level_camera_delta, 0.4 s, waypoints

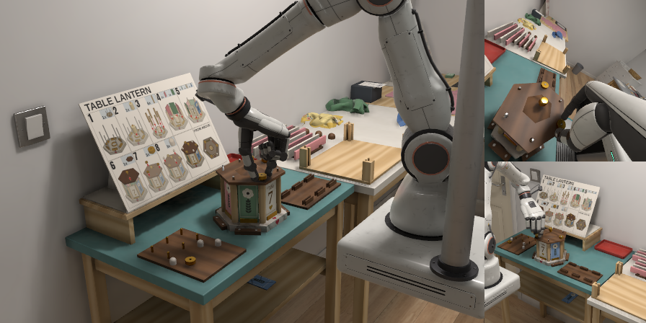R 34 551 1381, 0 100 0, 84 0 54, 11, tips 21 43 177, 23 87 178, 10 63 99, -14 58 89, -31 58 79. Base. Camera 720, -1 35 94, 100 3 0

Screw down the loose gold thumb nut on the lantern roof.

R500500500500500500496t483504500i516496500m500500500r500500500l501500500 B500500500
